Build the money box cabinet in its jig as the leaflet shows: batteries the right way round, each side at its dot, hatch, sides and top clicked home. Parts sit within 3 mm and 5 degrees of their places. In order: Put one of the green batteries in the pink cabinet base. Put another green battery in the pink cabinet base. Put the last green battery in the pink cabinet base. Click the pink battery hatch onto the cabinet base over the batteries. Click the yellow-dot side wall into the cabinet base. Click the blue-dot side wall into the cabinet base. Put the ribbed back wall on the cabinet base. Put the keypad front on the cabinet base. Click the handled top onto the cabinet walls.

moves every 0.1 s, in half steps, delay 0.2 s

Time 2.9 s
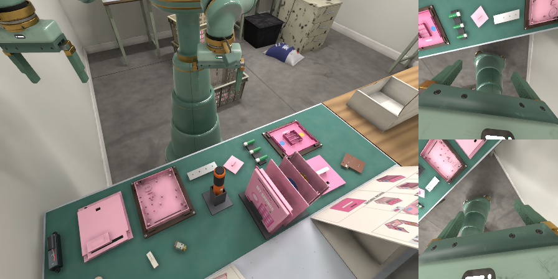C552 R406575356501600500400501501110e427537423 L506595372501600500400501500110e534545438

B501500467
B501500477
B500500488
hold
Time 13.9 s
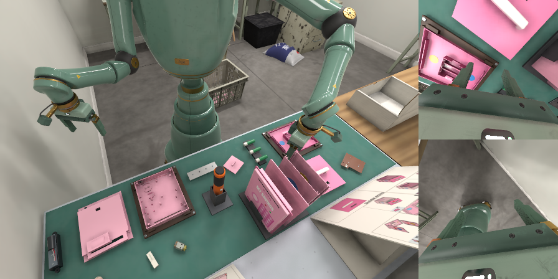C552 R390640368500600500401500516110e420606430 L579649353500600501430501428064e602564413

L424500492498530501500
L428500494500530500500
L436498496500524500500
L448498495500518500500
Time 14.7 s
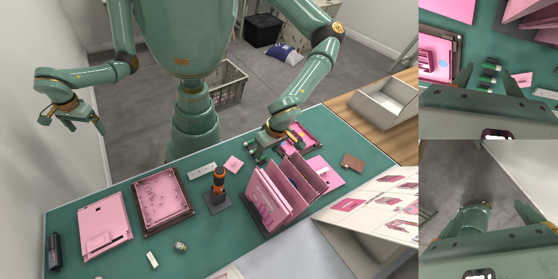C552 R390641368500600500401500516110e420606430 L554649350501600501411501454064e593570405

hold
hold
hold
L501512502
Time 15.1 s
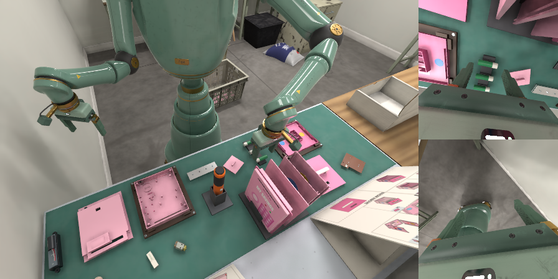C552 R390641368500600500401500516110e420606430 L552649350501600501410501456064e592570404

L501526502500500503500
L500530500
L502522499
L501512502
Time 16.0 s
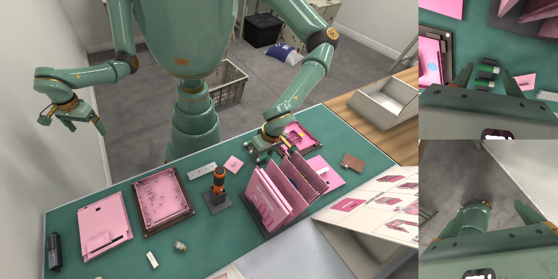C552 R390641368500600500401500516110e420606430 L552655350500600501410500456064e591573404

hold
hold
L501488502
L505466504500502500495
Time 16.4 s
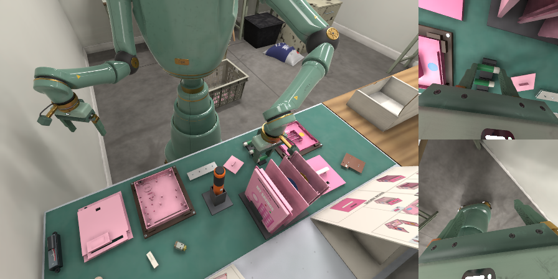C552 R390641368500600500401500516110e420606430 L552655350500600501410500456049e591573404

L518452512
L536452521
L558466530
L577484541
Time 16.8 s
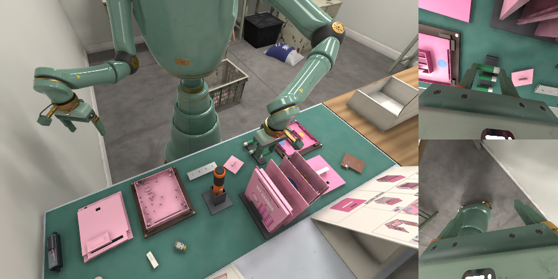C552 R390641368500600500401500516110e420606430 L555648351500600500410500457049e594570405

L588496549502498499500
L589498550
L584498547
L576500542
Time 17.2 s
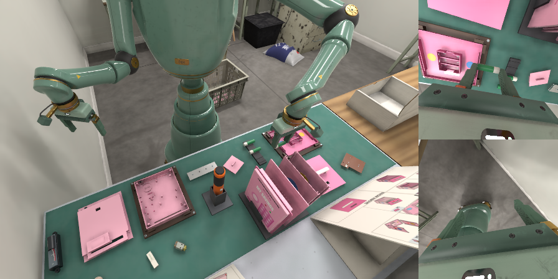C552 R390641368500600500401500516110e420606430 L571645360500600501410501456049e604562415

L564504536
L552508529
L538512520
L524518513
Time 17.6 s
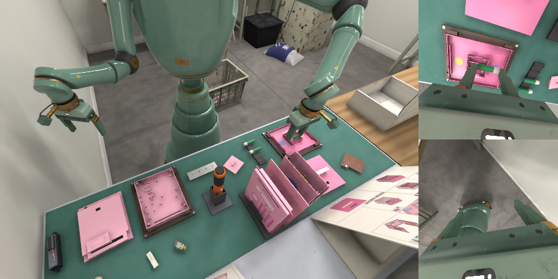C552 R390641368500600500401500516110e420606430 L586645368500600501410501456049e610554424

L512516506
L503508505
hold
hold
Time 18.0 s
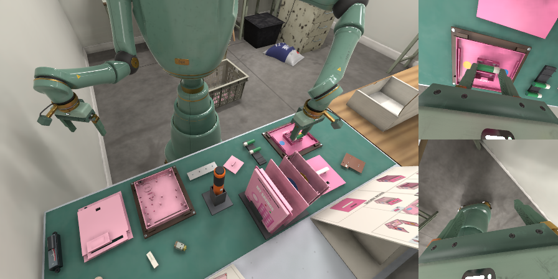C552 R390641368500600500401500516110e420606430 L590649371500600501410501456049e611553426

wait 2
L500508500
L500516500499498498500
L500520500
L500516500
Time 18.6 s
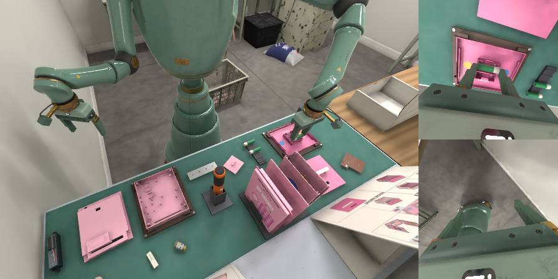C552 R390641368500600500401500516110e420606430 L590649371500600501410501456049e611553426

L501510502
hold
hold
hold
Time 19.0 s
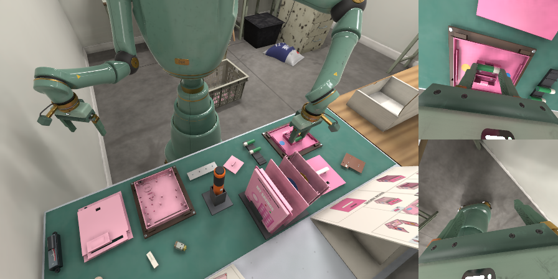C552 R390641368500600500401500516110e420606430 L591653371501600501411501455049e610555425

L498500501500500500516
hold
hold
L500498500
L499488498
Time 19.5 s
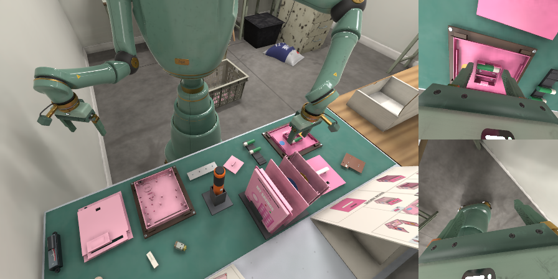C552 R390641368500600500401500516110e420606430 L591653371501600501410501455065e610555425

L496470498
L485460496
L465458492
L440470483
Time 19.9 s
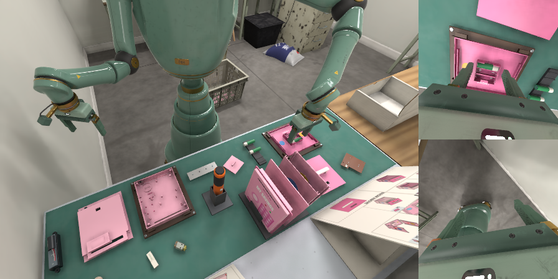C552 R390641368500600500401500516110e420606430 L590650371501600501411501455065e611554426

L414486477
L397496472e471536452
L395498471500502500500e465538446
L398498473e463538450
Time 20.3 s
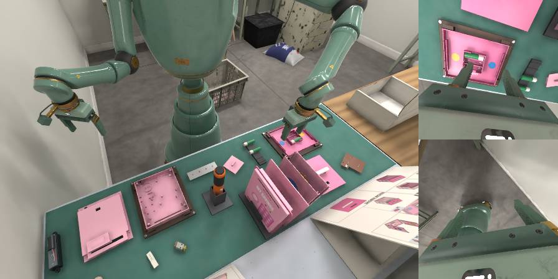C552 R390640369500600500401500516110e420606430 L578644368501600501411501455065e609556423

L409500478e459540455
L423504480
L438512485
L456520489
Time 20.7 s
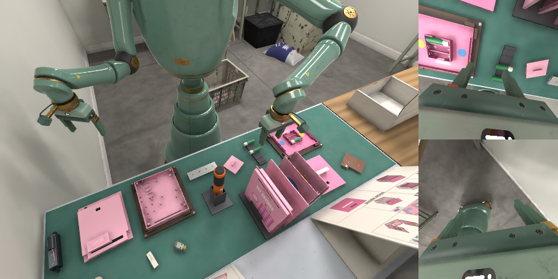C552 R390641368500600500401500516110e420606430 L557644362501600501410501456065e601564412

L477524494
L492518499
L498508501
hold
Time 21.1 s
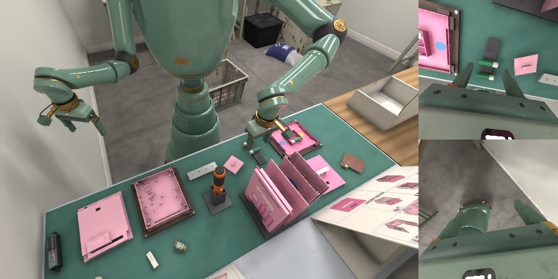C552 R390641368500600500401500516110e420606430 L548648359501600501410501456065e595569407

hold
hold
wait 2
L500514500
L502528499501500502500
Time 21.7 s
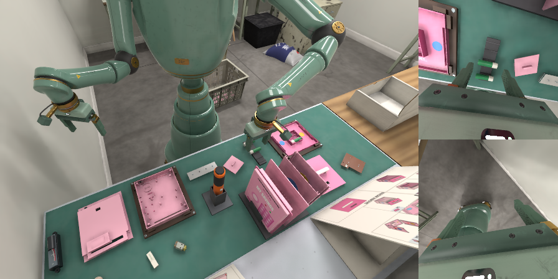C552 R390641368500600500401500516110e420606430 L547649359501600501410501456065e595570407

L501530502
L501522502
L501512502
hold
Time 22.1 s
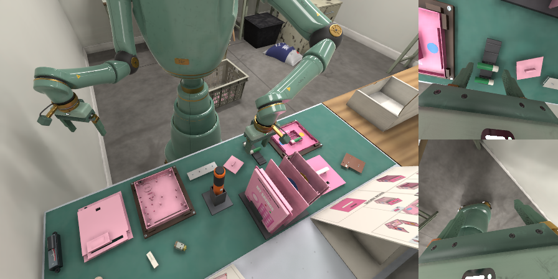C552 R390641368500600500401500516110e420606430 L548654359500600501410501456065e594572407

hold
L500500500498500501480
hold
hold
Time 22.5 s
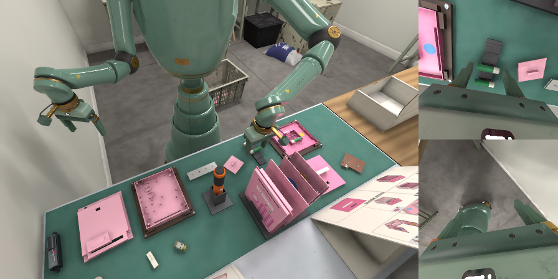C552 R390641368500600500401500516110e420606430 L548655359500600501410501456065e593573407

hold
L501494502
L504476502500500500495
L511456505
L527452515
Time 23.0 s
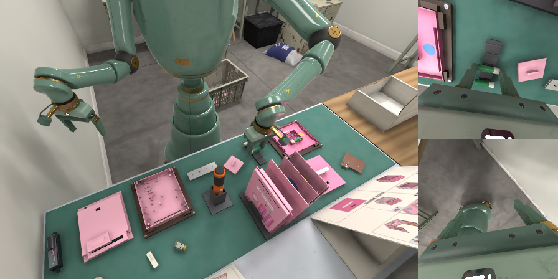C552 R390641368500600500401500516110e420606430 L548655359500600501410500456049e594573407

L546458524
L568474535
L584490544502500499500
L592498548
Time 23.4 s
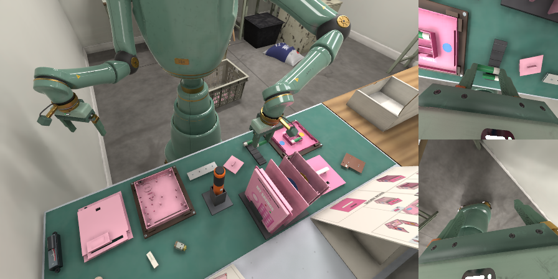C552 R390641368500600500401500516110e420606430 L553646362500600500410500456049e600566411

L591500546
L580500542
L571502536
L561506531
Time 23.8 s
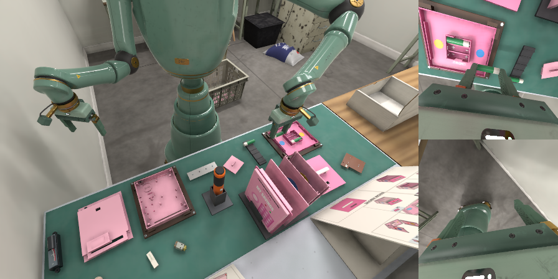C552 R390641368500600500401500516110e420606430 L572645371500600501410500456049e609556422

L549510525
L531514517
L517516510
L506512505
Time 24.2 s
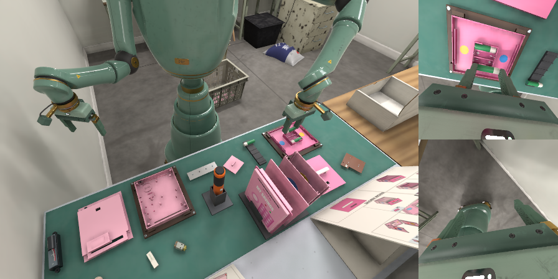C552 R390641368500600500401500516110e420606430 L585646378500600501410501456049e613549429

hold
hold
hold
hold
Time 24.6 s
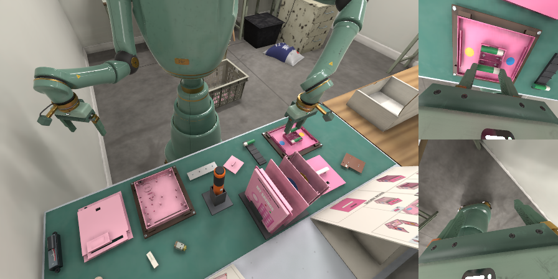C552 R390641368500600500401500516110e420606430 L587649379500600501410501456049e613549429

L499508498
L499518498499500498500
L499520498
L500518500
hold
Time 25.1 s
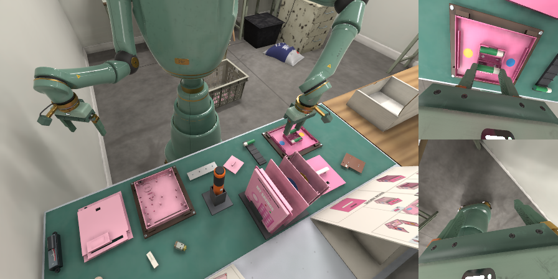C552 R390641368500600500401500516110e420606430 L587651379501600501410501456049e612551429

hold
hold
hold
L500500500500498500516
hold
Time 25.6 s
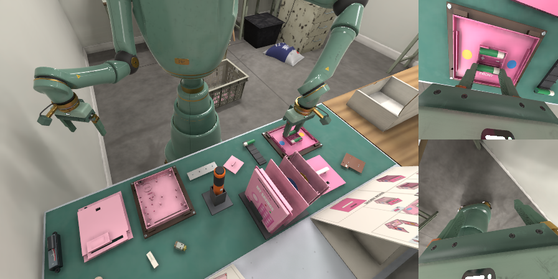C552 R390641368500600500401500516110e420606430 L587653379501600500410501456049e612552428

hold
hold
L498496501
L497480500
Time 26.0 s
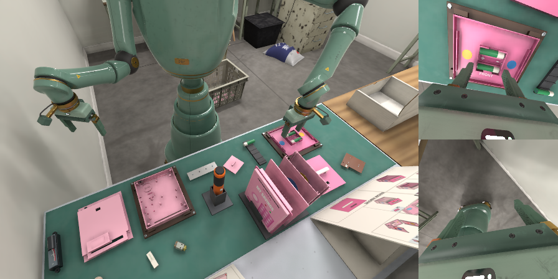C552 R390641368500600500401500516110e420606430 L587653379501600500411501455065e612552428

L492462499
L475458496
L453462489
L424478482
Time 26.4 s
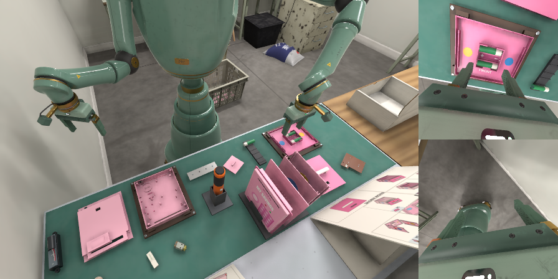C552 R390641368500600500401500516110e420606430 L585648378501600500411501455065e612550429

L404492477
L394498477
L394498477
L403500480500502500500e461544447
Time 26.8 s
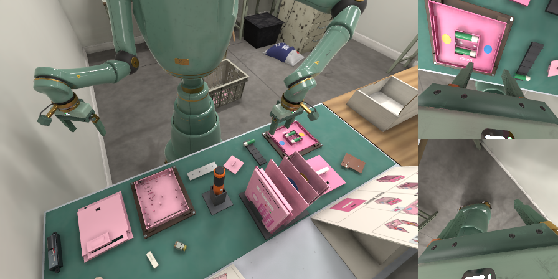C552 R390641368500600500401500516110e420606430 L569644374501600500411501455065e610555424

L414502482
L430508483
L446516489
L467522494
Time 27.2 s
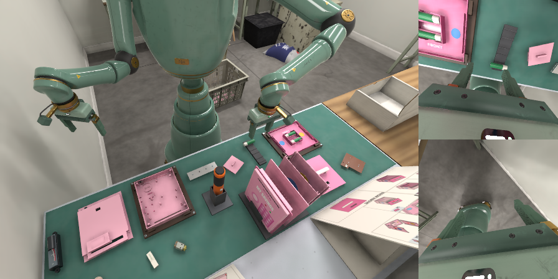C552 R390641368500600500401500516110e420606430 L549645370501600501410501456065e602564414

L484522499
L494514499
hold
hold
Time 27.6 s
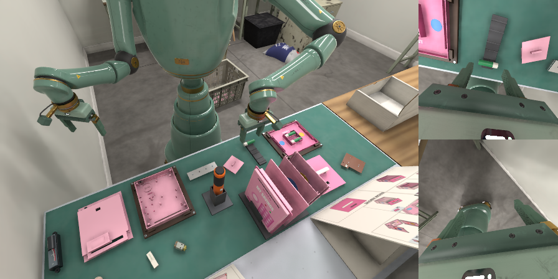C552 R390641368500600500401500516110e420606430 L543649368501600501410502456065e597570409

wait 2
L501514502501500502500
L501528502
L500530500500500503500
L498522501
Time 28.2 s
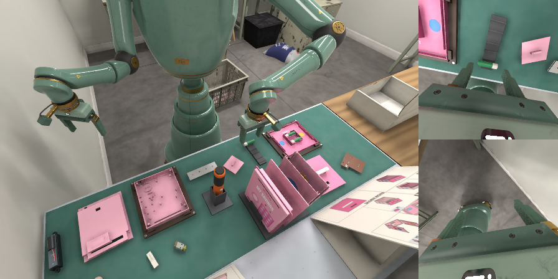C552 R390641368500600500401500516110e420606430 L543650368501600501410501456065e596571409

hold
hold
L500500500
hold
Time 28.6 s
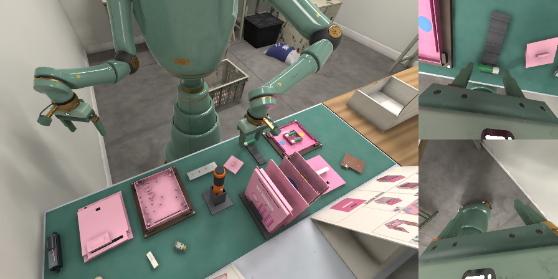C552 R390641368500600500401500516110e420606430 L543655368500600501410500456065e595573410

L501500502500500500480
hold
hold
hold
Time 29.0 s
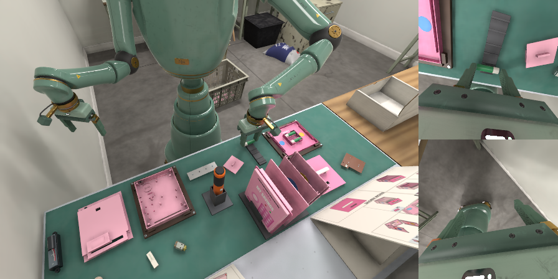C552 R390641368500600500401500516110e420606430 L543655368500600501410500456048e595573410

L500494500
L506476501500510500495
L511456502500524500500
L525452504500550500500
L538460505500578500500
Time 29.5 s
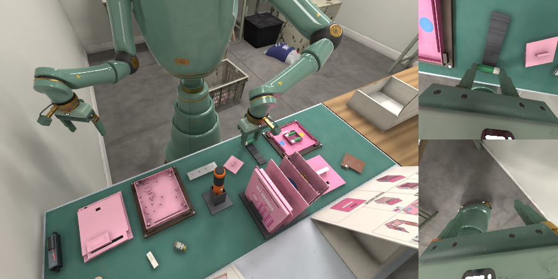C552 R390641368500600500401500516110e420606430 L543653368500600500409500459049e596572410

L546478507500592500500
L548490506500594500500
L546496507499594498500
L543498506499594498500
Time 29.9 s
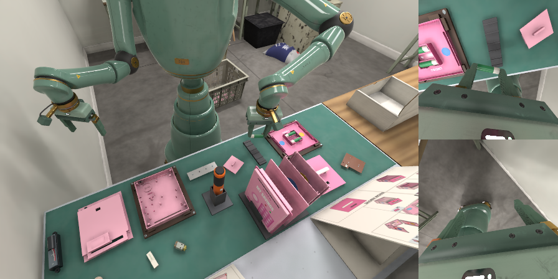C552 R390641368500600500401500516110e420606430 L550645369499600500400499507049e602565413

L542500505500594500500
L542500505500594500500
L541500506500594500500
L541500506499594498500
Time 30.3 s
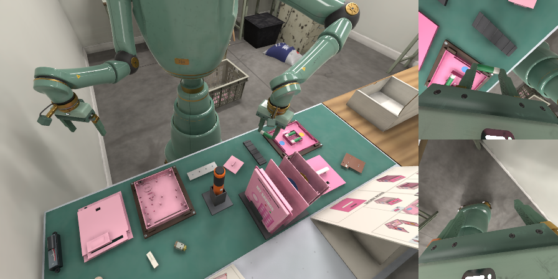C552 R390641368500600500401500516110e420606430 L560645371500600501428500569049e606561418

L542498505499594498500
L542498505500594500500
L542500505500594500500
L543500506500594500500
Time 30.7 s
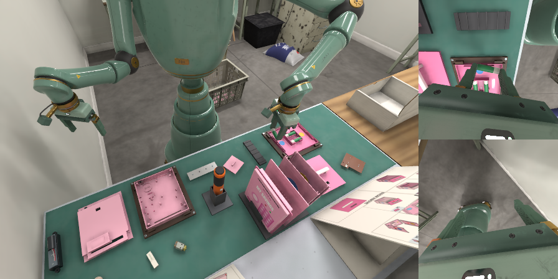C552 R390641368500600500401500516110e420606430 L569645372501600500488500599049e608557422

L546500507500594500500
L549500507500594500500
L551504506498588501500
L551510506498576501500
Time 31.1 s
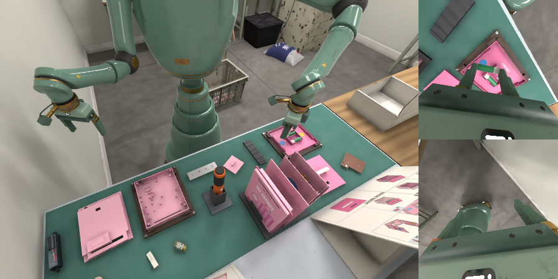C552 R390641368500600500401500516110e420606430 L578645373500600501554499584049e611553425

L538516505500548500500
L522518504499520498500
L508512501
hold
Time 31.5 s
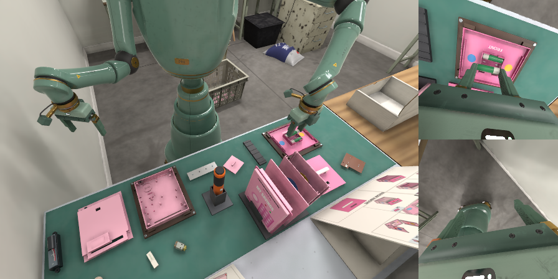C552 R390640369500600500401500516110e420606430 L588647374500600501589500546049e612551428

hold
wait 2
L498508501
L497516502503500500500
L498518504
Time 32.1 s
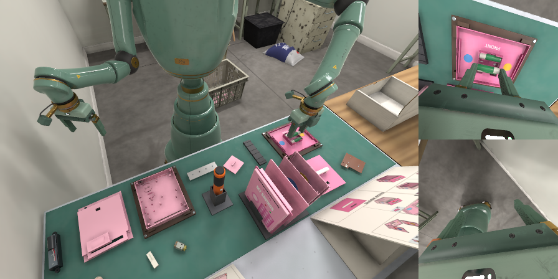C552 R390641368500600500401500516110e420606430 L589649374501600500590499544049e612551428

L498516501500500500500
hold
hold
hold
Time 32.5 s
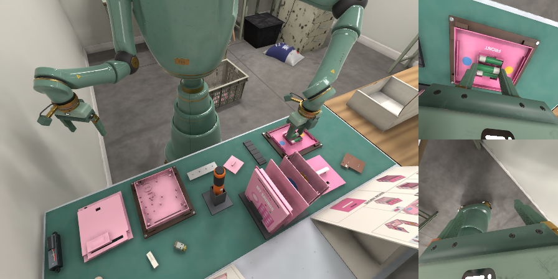C552 R390641368500600500401500516110e420606430 L588653375500600501590499544049e611554427

hold
L500500500500500500514
L500500500500500500512
hold
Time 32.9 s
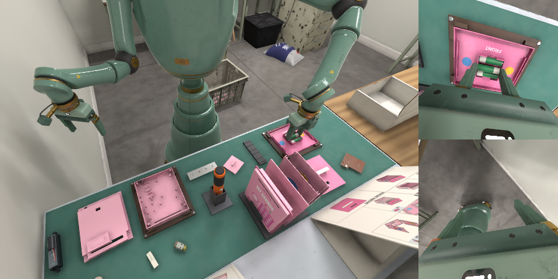C552 R390641368500600500401500516110e420606430 L588653374500600501590499544051e611554427

hold
L501496502
L498480501500492500500
L494462499500482500500
L482452491500470500500
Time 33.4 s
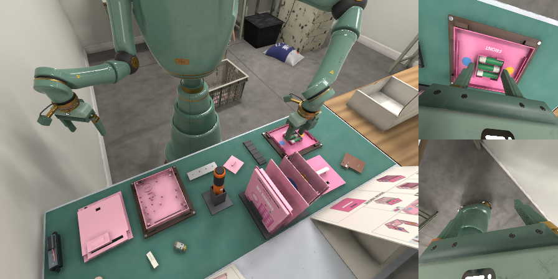C552 R390641368500600500401500516110e420606430 L588653374500600501590499544061e611554427

L464452484500460500500
L443466474500448500500
L427484465500440500500
L423496463500438500500e475534454
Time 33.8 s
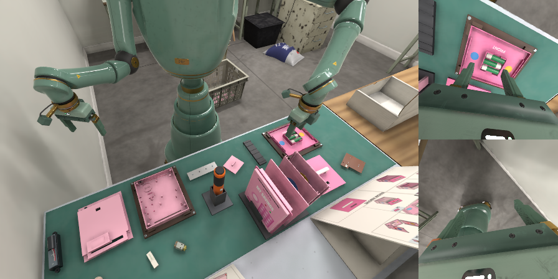C552 R390640369500600500401500516110e420606430 L585644373500600501579499562061e612551427

L426500467500436500500e472534453
L428500467500434500500
L429502469500434500500
L431502468500436500500
